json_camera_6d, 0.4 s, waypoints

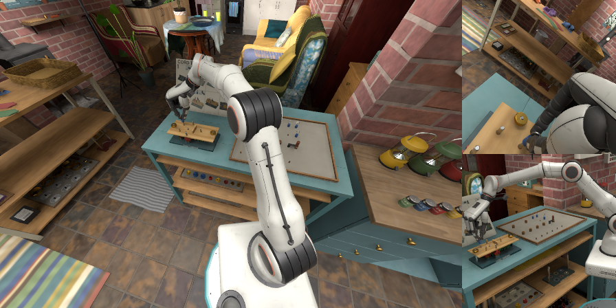R -263 -203 817, -7 61 79, -97 -22 9, 0, tips 22 55 177, 23 77 178, 9 62 95, -14 59 85, -31 57 77. Base. Head -6 51. Camera 645, 0 -62 -78
{"arm": {"position": [-0.263, -0.203, 0.817], "rotation": [-0.228, 0.758, -0.611, -0.971, -0.221, 0.089], "gripper": 0.000, "thumb": [0.022, 0.055, 0.177], "index": [0.023, 0.077, 0.178], "middle": [0.009, 0.062, 0.095], "ring": [-0.014, 0.059, 0.085], "little": [-0.031, 0.057, 0.077]}, "base": [0.000, 0.000, 0.000], "head": [-0.100, 0.896]}

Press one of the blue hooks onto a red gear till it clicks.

{"arm": {"position": [-0.262, -0.198, 0.823], "rotation": [-0.228, 0.758, -0.611, -0.971, -0.221, 0.089], "gripper": 0.000, "thumb": [0.023, 0.059, 0.176], "index": [0.023, 0.073, 0.177], "middle": [0.009, 0.063, 0.095], "ring": [-0.014, 0.059, 0.084], "little": [-0.030, 0.058, 0.076]}, "base": [0.000, 0.000, 0.000], "head": [-0.101, 0.895]}
